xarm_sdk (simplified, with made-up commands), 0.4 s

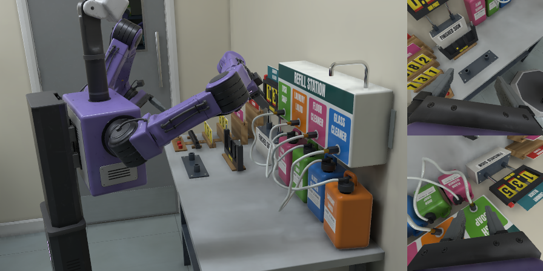R 618 -42 345, 70 18 -69, 24 85 47, 46. L 355 377 229, 59 -46 -66, -79 -49 -36, 94. Base. Camera -217 -1312 716, 40 86 -31, 90 -44 -5
right.set_servo_cartesian([617.5, -41.6, 344.9, 146.0, 33.2, 143.9])
right.set_gripper_position(413)
left.set_servo_cartesian([355.1, 377.2, 228.8, -151.1, -41.0, -78.1])
left.set_gripper_position(850)
base.move(0.0, 0.0, 0.0)

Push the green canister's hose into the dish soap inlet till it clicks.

right.set_servo_cartesian([547.3, -9.7, 375.1, 146.3, 33.0, 144.1])
left.set_servo_cartesian([355.2, 377.4, 228.7, -151.1, -41.0, -78.0])
base.move(0.2, 0.0, 0.0)
